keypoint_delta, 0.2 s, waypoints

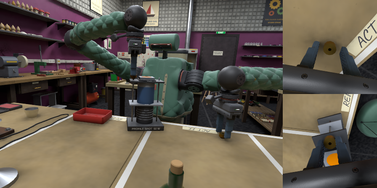R -31 48 688, -1 100 0, -10 0 100, 24. L 325 256 606, 0 100 0, -12 0 99, 44. Base. Camera 280, 1 19 98, 100 -4 0

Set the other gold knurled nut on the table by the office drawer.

R502499500519499512484499490 L500500500499500500500500500 B500500500
